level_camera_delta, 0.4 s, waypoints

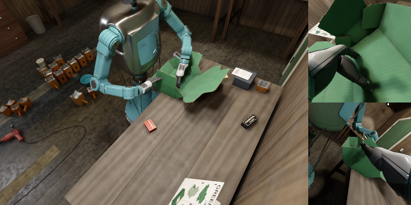R -100 933 829, 28 92 26, 67 -38 64, 30, tips 55 104 74, 27 144 97, 4 153 102. L 104 987 960, 1 100 -2, 35 1 94, 96, tips 15 12 123, 21 -106 124, 4 -106 126. Base. Camera 1804, -7 79 61, 100 9 0

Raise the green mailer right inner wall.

R454481436495500505501t500499501i499499501m500501499 L501508505505500499492t500500500i500500500m501509501
